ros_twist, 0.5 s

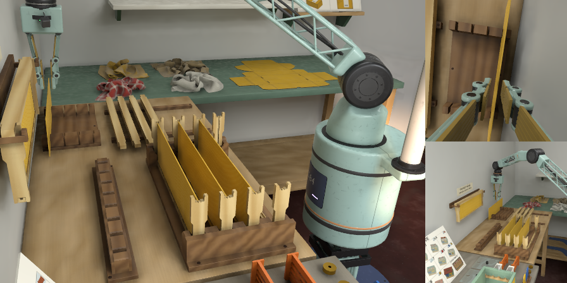R 972 -343 185, 4 2 -100, 99 10 5, 22. Base. Camera 743 1097 621, -21 -88 -42, -98 21 4

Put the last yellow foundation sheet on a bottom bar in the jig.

twist: {linear: {x: 0.001, y: -0.002, z: -0.014}, angular: {x: 0.00, y: 0.00, z: 0.00}}
gripper: {position: 0.022}
cmd_vel: {linear: {x: 0.000, y: 0.000}, angular: {z: 0.000}}
